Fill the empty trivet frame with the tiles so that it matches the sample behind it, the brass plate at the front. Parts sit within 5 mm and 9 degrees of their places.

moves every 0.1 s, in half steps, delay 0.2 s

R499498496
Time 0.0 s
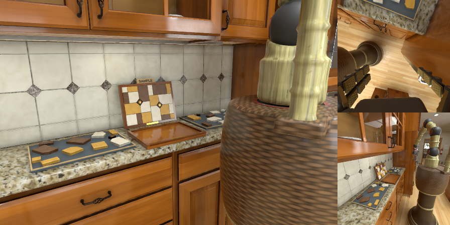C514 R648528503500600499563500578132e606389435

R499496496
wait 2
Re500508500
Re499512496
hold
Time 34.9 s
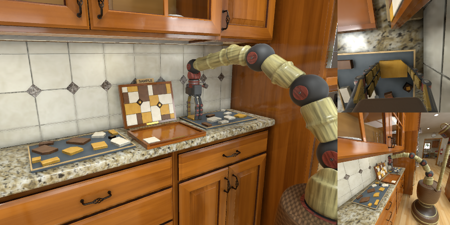C514 R535581565500600500452500588083e594500478

R501490496500500500495
R501480496
R503470493500502500500
R507466486500504500500
R515470474500510500500
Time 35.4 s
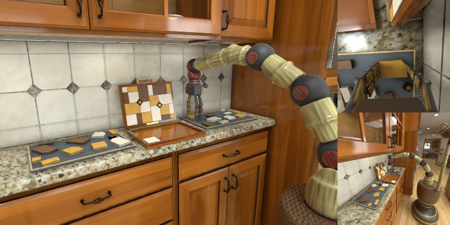C514 R535580565500600500452500588083e594499478

R523480458500516500500
R529488440500524500500
R531492421500530500500
R528494407500534500500
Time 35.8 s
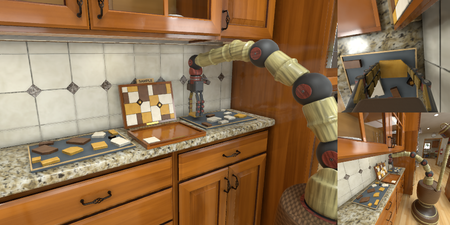C514 R538575561500600500458500591082e597495473

R519496397500536498500
R504496394498538499500
R486496396498538499500
R471496402498538500500
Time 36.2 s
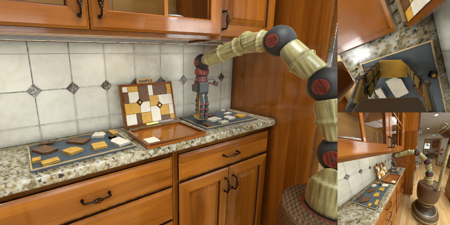C514 R543575543500600501480499598082e604484459

R456496408498538500500
R443494413498538500500
R432496419498538500500
R426496427498538500500
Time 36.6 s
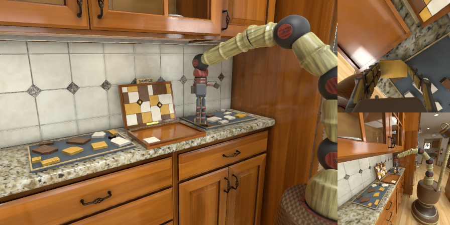C514 R538575523500600501507499600082e607479447

R421496434498538500500
R417496441499538502500
R413496444499538502500
R412496449499538502500
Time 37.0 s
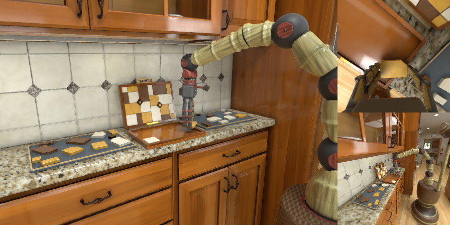C514 R523575508501600501534499594082e601479443

R413496450499540502500
R411496453499540502500
R411496453500538502500
R413494454500536502500
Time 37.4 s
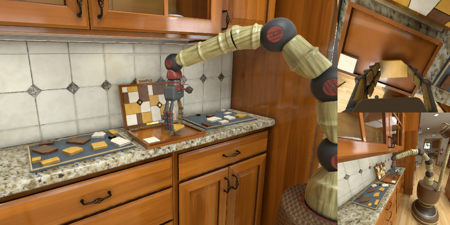C514 R505575497501600500558499581082e592483442

R422496456499534502500
R434494464499528502500
R450496471498522500500e453538501
R464496478500516502500
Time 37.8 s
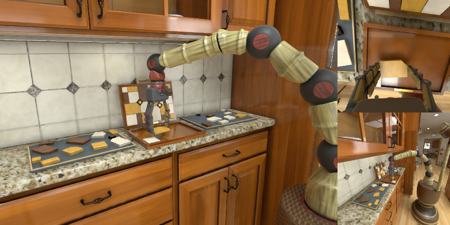C514 R487574488501600500577499563082e580488441

R480498486500510502500
R490496492500506502500
hold
hold
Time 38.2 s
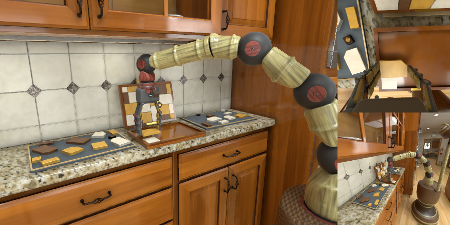C514 R478575483501600500585499553082e574493440

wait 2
R504496501
hold
R504496501
R507496503
hold
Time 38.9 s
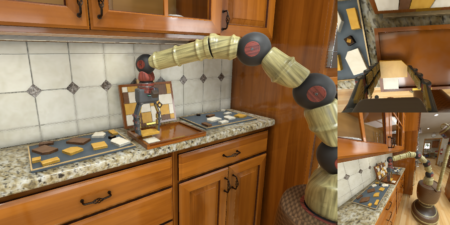C514 R477575483500600500585500552082e574493440

hold
hold
R504498501
R507500503500498500500
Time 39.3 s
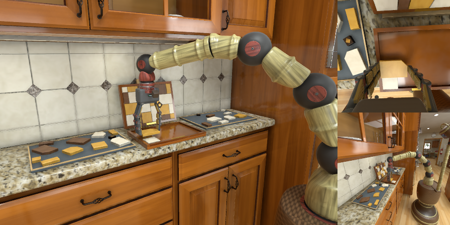C514 R478575483500600500585500552082e574493440

R507502503
R504504501
R502510500
R501516498
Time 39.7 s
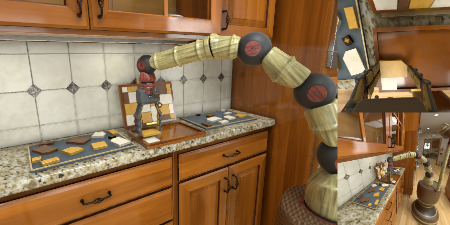C514 R478576483500600500585500553082e574493441

R501512498
R501504498
hold
hold
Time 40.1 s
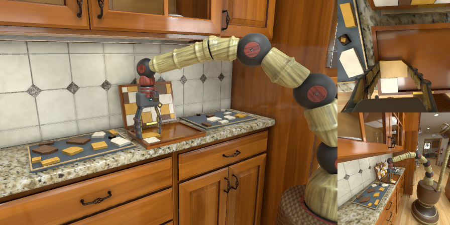C514 R478579483500600500585499553082e574493441

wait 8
R502496500500500500510
R502496500500500500507
hold
hold
hold
hold
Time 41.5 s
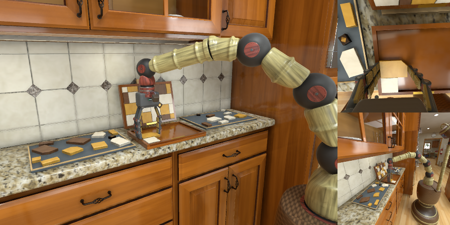C514 R478579483500600500585500553082e574494441

hold
R504492501
R504484501
R505478505
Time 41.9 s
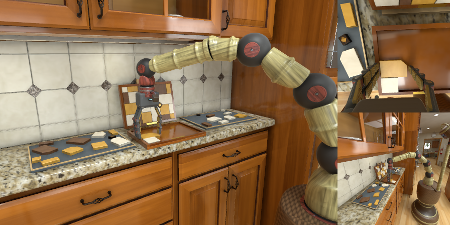C514 R478579483500600500585500553090e574494441

R511480512500502502495
R522484524500504502500
R533484537502508501490
R549486552502510501500
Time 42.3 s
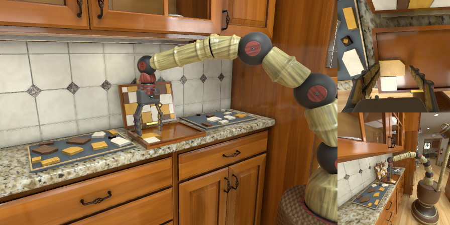C514 R479576484500600500585500552090e574493441

R564490565502514501484
R578494570504516501500
R586496570504516501488
R590496568504516501500
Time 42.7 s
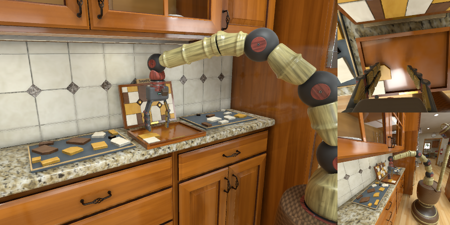C514 R489574495499600502589500545076e581490443

R593496567504516501494
R593496565506516501500
R591496565506516501493
R588496568506516501500
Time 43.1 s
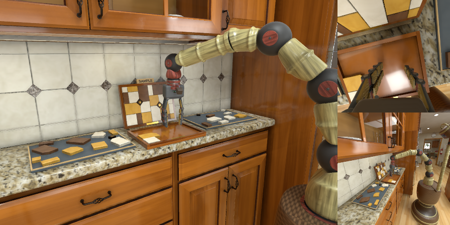C514 R507574509498600505594500535064e591485445

R585496575506516501493
R582498580506516501500
R575496585506518501493
R568498589504518499500
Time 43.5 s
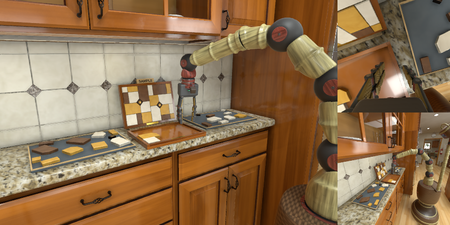C514 R525574523498600509597500524054e600482446

R559498593504516499493
R547498598506516501500
R542498601506516501493
R533496605506516501500
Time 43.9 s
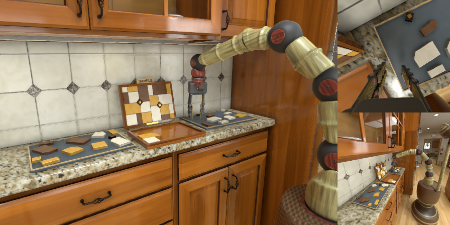C514 R537574542498599512599500512043e604483453

R525496607506516499493
R518498603508516498500
R512498594508516498500
R508498578506512501500
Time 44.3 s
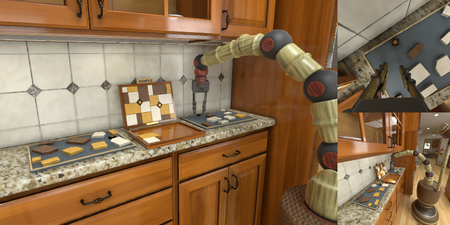C514 R544574564500599515600500501033e602489465

R504496563504510501500
R502498543504506501500
R500500525504504499500
R498500509
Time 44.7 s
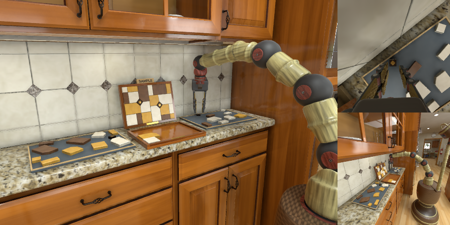C514 R545575579501598517600500492033e599497476

hold
R500496498
hold
hold
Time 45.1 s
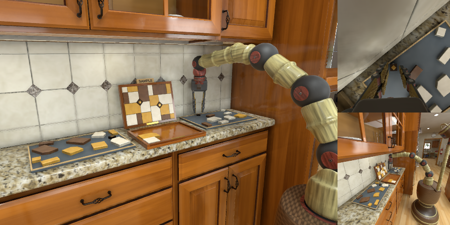C514 R545575582502598518600500491033e598499479

hold
hold
R499496494
R498494492
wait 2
R499498496
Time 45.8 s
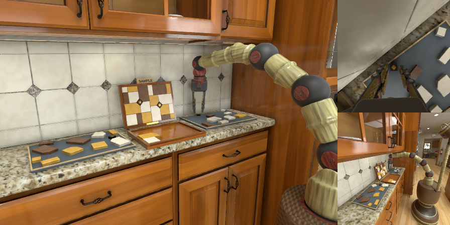C514 R545575582502598519600500491033e598499479

hold
hold
R501502498
R502508500500502502500
